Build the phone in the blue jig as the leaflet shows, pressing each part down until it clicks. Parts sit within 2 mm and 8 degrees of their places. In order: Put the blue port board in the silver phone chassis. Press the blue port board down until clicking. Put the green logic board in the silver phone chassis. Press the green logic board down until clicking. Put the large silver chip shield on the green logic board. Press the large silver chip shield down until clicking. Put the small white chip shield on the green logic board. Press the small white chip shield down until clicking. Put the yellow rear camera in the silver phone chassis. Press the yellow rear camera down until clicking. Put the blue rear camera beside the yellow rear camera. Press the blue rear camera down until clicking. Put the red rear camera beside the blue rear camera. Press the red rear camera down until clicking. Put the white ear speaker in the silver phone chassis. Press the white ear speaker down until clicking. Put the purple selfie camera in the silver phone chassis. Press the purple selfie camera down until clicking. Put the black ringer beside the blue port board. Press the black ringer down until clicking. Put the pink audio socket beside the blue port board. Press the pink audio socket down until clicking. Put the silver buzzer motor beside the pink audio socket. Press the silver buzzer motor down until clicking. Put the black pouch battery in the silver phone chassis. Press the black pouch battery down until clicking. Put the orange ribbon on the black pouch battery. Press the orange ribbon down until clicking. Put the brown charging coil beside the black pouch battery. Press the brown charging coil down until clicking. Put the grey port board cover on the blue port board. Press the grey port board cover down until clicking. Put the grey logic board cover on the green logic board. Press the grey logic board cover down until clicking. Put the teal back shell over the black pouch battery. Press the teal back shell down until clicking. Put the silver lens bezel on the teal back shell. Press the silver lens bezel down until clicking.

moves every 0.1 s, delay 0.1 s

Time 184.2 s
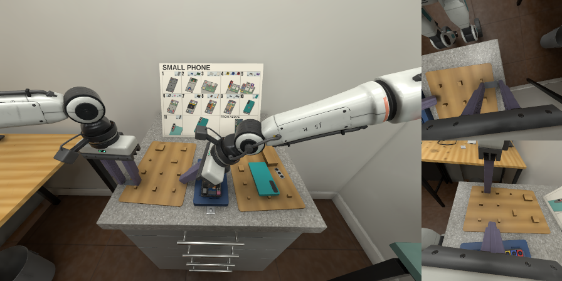C540 R479601320436575513519499598000e586514293 L437603319500600501400500507041e383520270 E500540

R501504499 L498499501
R501498499 L499498501
R501492499 L500494501
R503486500499501499500 L500491500500498500500
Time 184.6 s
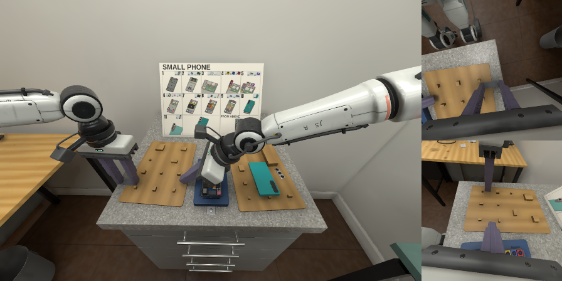C540 R480601319437576512519500598000e586514292 L436602319500600500400500507041e383520268 E500540

R516486500496504498500 L496492500500486500500e500493497
R532487500493508496500 L492494501500472500500e499492495
R546490500489513493500 L493495501500463500500
R554493500485517491500 L494497500500459500500
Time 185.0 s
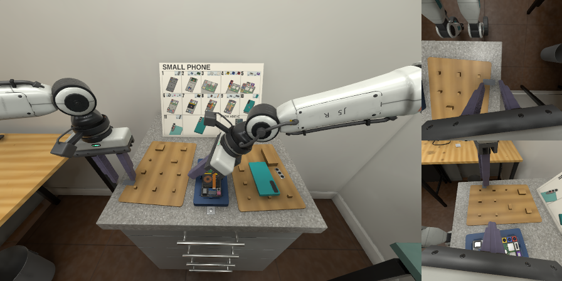C540 R490594320442580512528506596000e592511289 L434599319500600501402500478041e382518267 E500540

R558496499484520490500 L494498500500458500500
R559499499484523488500e517483480 L494497501500458500500
R559500499484525487500e515487482 L494497500500458500500
R559499499485526487500e516495484 L494497500500458500500e500494497
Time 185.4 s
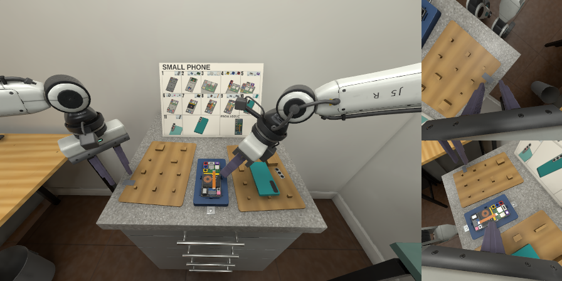C540 R515593319458591508559521578000e603505280 L432597320500600501436500424041e381517265 E500540

R560499500487527486500e518502487 L494497501500458500500e500494497
R560499500489528486500e518507489 L494497501500460500500e499496497
R560500500490527486500e517508489 L496498500500475500500
R559500500492526486500e515508489
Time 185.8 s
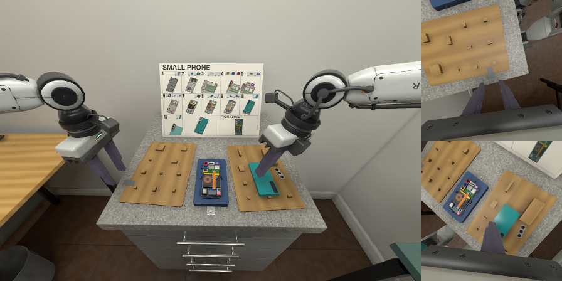C540 R541592319479598503589518543000e612506273 L429596320500600500490500400041e381515264 E500540

R557499500494524487500e516510489
R553498500496520489500e514508489
R541498500497514492500e510506491
R527499501499509494500e508509495
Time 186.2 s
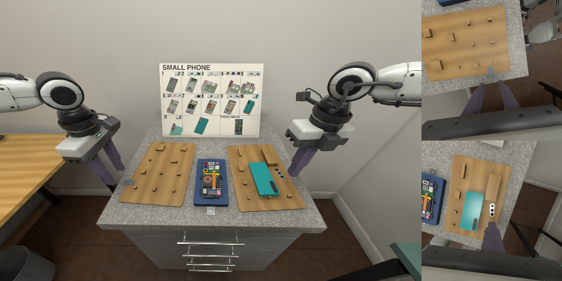C540 R565591319496600499599505510000e619510267 L429596320500600500493500400041e381515264 E500540

R513500501500505496500e504507499
hold
hold
hold
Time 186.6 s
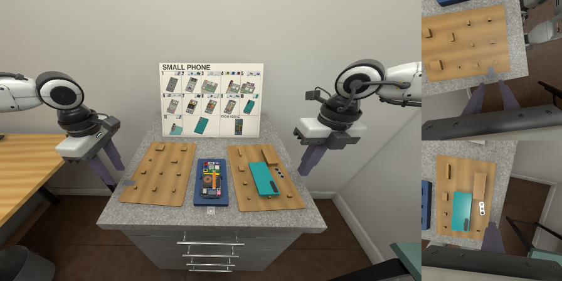C540 R570591319500600499600500504000e621512266 L429596320500600500493500400041e381515264 E500540

hold
hold
hold
L500500499
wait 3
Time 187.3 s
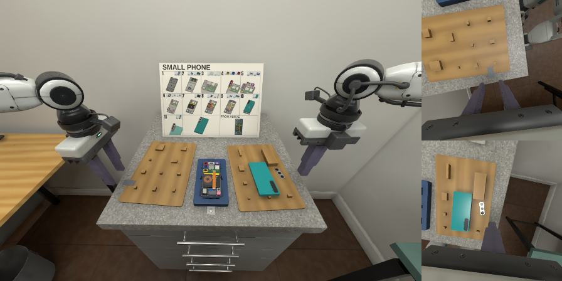C540 R570591319500600499600500504000e621512266 L429596319500600500492500400041e381515264 E500540

L506506499500500500482
L512512498
L509513499
L503512500
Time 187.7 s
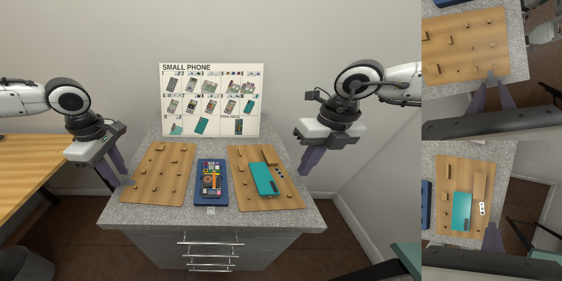C540 R570591319500600499600500504000e621512266 L432599319500600500492500400024e382515265 E500540

L500510500
L500507500500500499500
L500504500
hold
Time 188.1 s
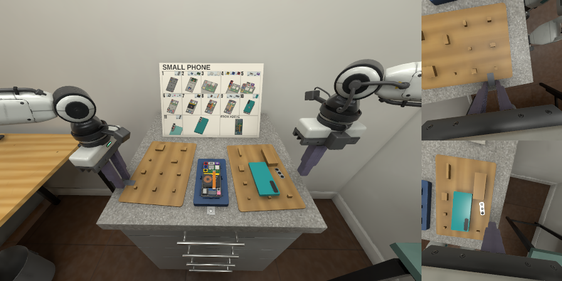C540 R570591319500600499600500504000e621512266 L432603319500600500492500400023e382517266 E500540

hold
hold
L500500500500500500493
hold
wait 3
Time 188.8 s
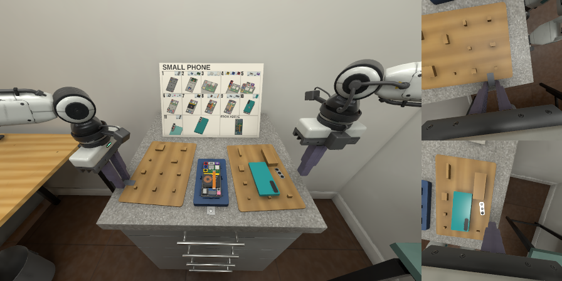C540 R570591319500600499600500504000e621512266 L432603319500600500492500400018e382517266 E500540

hold
L500499500
L500498500
L501490500500502500500
L502479500500506500500
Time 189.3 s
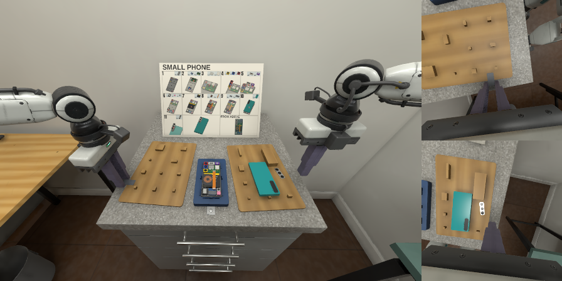C540 R570591319500600499600500504000e621512266 L432603319500600500492500400018e382517266 E500540

L512475502500516500500
L528480505500531500500
L539488506500542501500
L541496506500544500500
